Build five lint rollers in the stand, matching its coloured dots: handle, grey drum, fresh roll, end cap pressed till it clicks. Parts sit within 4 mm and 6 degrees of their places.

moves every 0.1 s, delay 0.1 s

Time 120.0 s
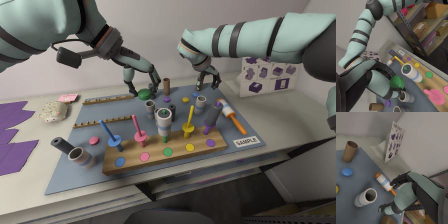C547 R540573356500600498597500523055t512506604i518573605m503573605e565512293 L485546313499600500402499479032t514484604i518439605m503439605e396526287 E503536

R501529507502501500500 L531507485
R500519501 L518508490
R500509498 L507505495
R500502498
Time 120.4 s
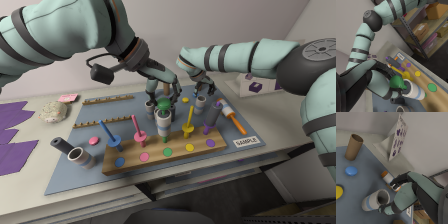C547 R540585360500600500598500521055t512506604i518573605m503573605e562522297 L496549308499600500402499479032t513484604i518439605m503439605e404525293 E503536

hold
hold
hold
R501502499 L500505498
R501507499 L498511498i499503500
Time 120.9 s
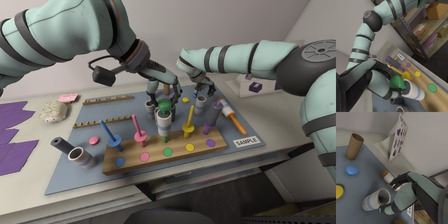C547 R540585360500600500598500521055t512506604i518573605m503573605e562522297 L497550308500600500402500480032t513484604i518439605m503439605e404525293 E503536

R500512499500501500500 L498511499t501495500
R500514499e499516504 L500509498
R501512499 L501507498
R501508499t500504500i499497500m500497500 L501505499t500495499
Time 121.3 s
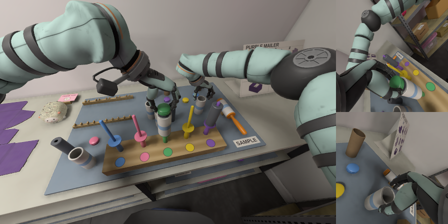C547 R540590360500600500598500521055t512506604i518573605m503573605e563526298 L496555307500600500402500480032t513484605i517439605m503439605e403528293 E503536

R501504499t500509500i499491500m500492500 Lm500501499
R500501498t500502500i500498500m500497500 Li500502499
Rt500504500i500498500
Rt500504500i500499500m500499500
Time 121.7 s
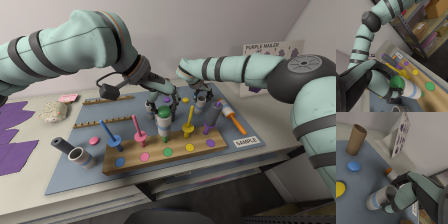C547 R540593360500600500598500521044t512511604i518568605m503568605e562528299 L496556308500600500402500480032t513484605i517439605m503438605e403529293 E503536

R501499499m500499500 Li500503500m501502500
Ri500495500m500495500 Lt499496500
Rt500499500i500499500m500495500 Lt499492499i500505500m500503500
Rm500498500 L500500499t501479495i500513497m500508498
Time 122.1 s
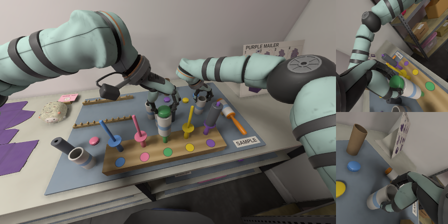C547 R540593360500600500598500521042t512513605i518567605m503567605e563528299 L496556308500600500402500480033t513484604i517438605m504438605e403529293 E503536

Rt501504500i500499500m500501500 L500502499t503466487i499522493m500512496
Ri500498500 L501505499t505460482i499527490m501515495
Rt500505500 L501508499t504462483i499525490m501514495
Rm500498500 L500510499t504464484i500525491
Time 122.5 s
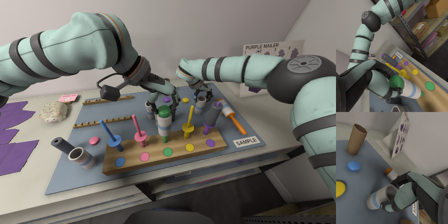C547 R540593360500600500598500521041t513513605i518567605m503567606e563528299 L496557308500600500402500479029t513481604i517440605m503439605e403530293 E503536

Ri500497500 L500512499t504466486i501524492
L500511500t503468487i501521493m500511497
Lt503470489i500519494
L499506501t503473491i499517495m500510498
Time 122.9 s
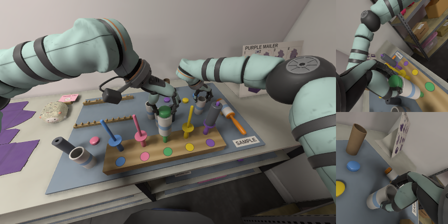C547 R540593361500600500598500521040t513514605i518566606m503566606e562529300 L496558308500600501402500479028t513481604i518440605m503439604e403530294 E503536

L499501501t502474492i499516496m501509498
L500496500
L501492499t502475492i499516496
L501492498
